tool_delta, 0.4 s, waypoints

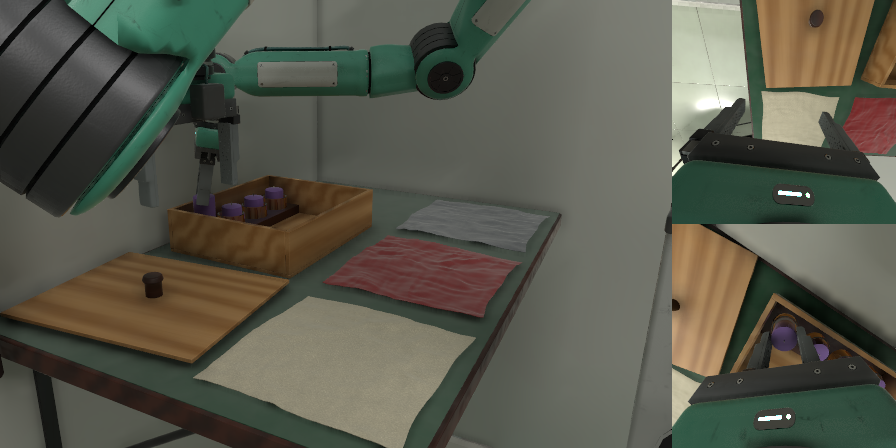R -232 271 998, -17 98 -4, -23 0 97, 37. L -164 164 653, 0 100 0, 56 0 83, 110. Base. Camera 371, 0 31 95, 100 -1 0

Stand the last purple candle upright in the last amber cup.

R497499506500500500498 L500500500500500500500 B500500500
